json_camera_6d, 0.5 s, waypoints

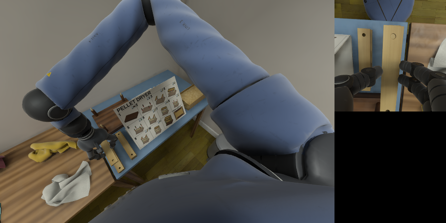R -314 196 579, 0 60 80, -76 52 -40, 30, tips 0 -26 176, 15 26 178, -15 26 178. Base. Camera 1482, 0 -60 -80
{"arm": {"position": [-0.314, 0.196, 0.579], "rotation": [0.653, 0.605, -0.455, -0.757, 0.519, -0.396], "gripper": 0.030, "thumb": [0.000, -0.026, 0.176], "index": [0.015, 0.026, 0.178], "middle": [-0.015, 0.026, 0.178]}, "base": [0.000, 0.000, 0.000]}

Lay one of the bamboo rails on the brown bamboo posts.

{"arm": {"position": [-0.341, 0.094, 0.622], "rotation": [0.661, 0.596, -0.456, -0.750, 0.526, -0.401], "gripper": 0.016, "thumb": [0.000, -0.005, 0.168], "index": [0.015, 0.011, 0.173], "middle": [-0.015, 0.009, 0.172]}, "base": [0.000, 0.000, 0.000]}
